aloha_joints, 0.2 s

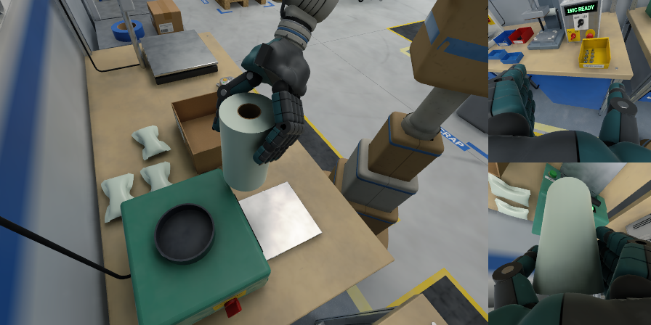R joints 9 77 110 55 -72 -49, 554 -542 1201, 60 -19 -78, 30 95 0, 99, tips 0 -66 180, 43 59 184, 14 59 184, -14 59 184, -43 59 184. L joints 5 23 97 55 -44 45, 622 257 1012, 79 -42 -45, -53 -83 -16, 156, tips 0 97 180, 43 -93 183, 14 -93 183, -14 -93 183, -43 -93 183. Torso joints 679. Camera 856 -449 1529, -57 -18 -80, -34 94 3
[0.082, 0.407, 1.690, 0.961, -0.761, 0.779, 1.00, 0.000, 0.097, 0.180, 0.043, -0.093, 0.183, 0.014, -0.093, 0.183, -0.014, -0.093, 0.183, -0.043, -0.093, 0.183, 0.150, 1.339, 1.925, 0.958, -1.255, -0.847, 0.63, 0.000, -0.066, 0.180, 0.043, 0.059, 0.184, 0.014, 0.059, 0.184, -0.014, 0.059, 0.184, -0.043, 0.059, 0.184, 0.679]

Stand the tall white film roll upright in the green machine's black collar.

[0.079, 0.408, 1.692, 0.965, -0.760, 0.776, 1.00, 0.000, 0.097, 0.180, 0.043, -0.093, 0.183, 0.014, -0.093, 0.183, -0.014, -0.093, 0.183, -0.043, -0.093, 0.183, 0.348, 1.193, 1.774, 0.862, -1.393, -0.953, 0.54, 0.000, -0.039, 0.179, 0.043, 0.046, 0.183, 0.014, 0.046, 0.183, -0.014, 0.046, 0.183, -0.043, 0.046, 0.183, 0.679]
